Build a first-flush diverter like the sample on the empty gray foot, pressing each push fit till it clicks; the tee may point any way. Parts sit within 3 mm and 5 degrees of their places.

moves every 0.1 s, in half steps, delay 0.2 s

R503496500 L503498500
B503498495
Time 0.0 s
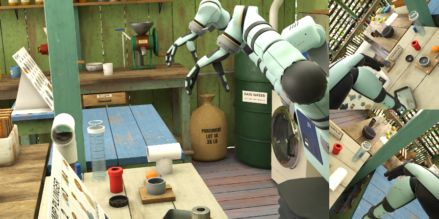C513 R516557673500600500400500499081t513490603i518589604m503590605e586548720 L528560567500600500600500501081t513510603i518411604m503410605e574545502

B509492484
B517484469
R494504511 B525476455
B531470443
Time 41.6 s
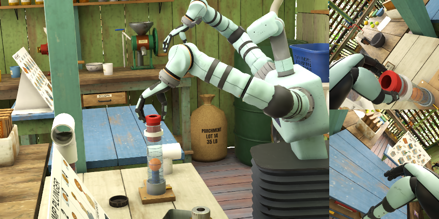C513 R513557779500600500400500502081t513490603i518589604m503590605e585548823 L490586596500600500600500498040t513488604i518436606m503436605e579573581

hold
hold
Lt500485498i499510498m501506498
Lt500495500i500504500m500502500
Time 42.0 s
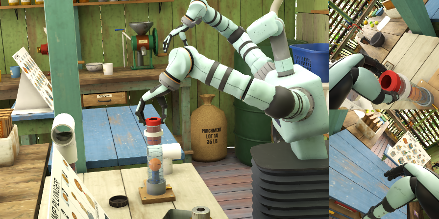C513 R513557779500600500400500502081t513490603i518589604m503590605e585548823 L490588596500600500600500498041t512489605i518435606m504436605e579573581

Lt500501500i500499500m500499500
Lt500501500i500499500m500499500
Lt500502500i500498500m500498500
Lt500502500i500498500m500498500
Lt500505500i500494500m500493500
Lt500509500i500489500m500489500
Lt500513500i500485500m500485500
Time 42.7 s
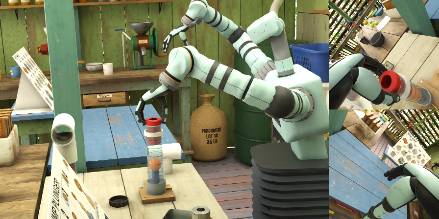C513 R513557779500600500400500502081t513490603i518589604m503590605e585548823 L490587596500600500600500498048t512492605i518432606m503432606e579573581

Lm500488500
hold
Lm500497499
hold
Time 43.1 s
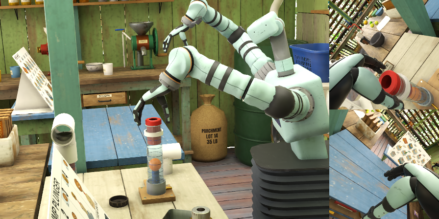C513 R513557779500600500400500502081t513490603i518589604m503590605e585548823 L490587596500600500600500498075t512505605i518417606m503418606e579573581

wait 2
L503496500
L503494500
L502482501
L502470504
L504466511500502500500
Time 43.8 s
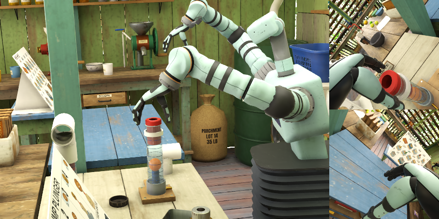C513 R513557779500600500400500502081t513490603i518589604m503590605e585548823 L490587595500600500600500498076t512505605i518417606m503417605e578573581

L506470522500508500500
L508490539500518500500
L510512553500528500500
L510524556500536500500
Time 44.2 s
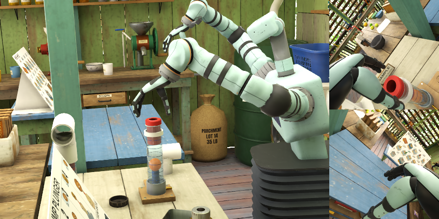C513 R513557779500600500400500502081t513490603i518589604m503590605e585548823 L490581601500600500600500491076t512505605i518417606m503417605e576572582

L510528553500538500500
L510532550500538500500
L510532550500538500500
L510534550503538500500
